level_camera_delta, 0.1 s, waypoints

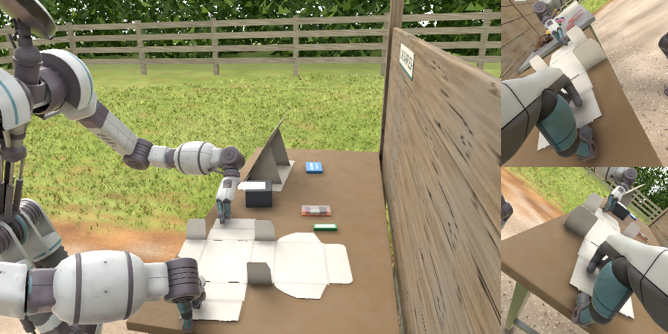R -178 756 918, 1 100 10, 10 -10 99, 28, tips 24 25 133, 24 92 135, 9 54 93. L -122 755 1461, -1 99 -11, 9 11 99, 29, tips 24 -24 133, 25 -91 136, 9 -55 93. Base. Camera 758, -1 34 94, 100 3 0

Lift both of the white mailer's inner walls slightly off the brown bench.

R499505502500499500499t501501500i500500500m500500500 L500506499500501500499t501500501i500499499m500500499 B500500500
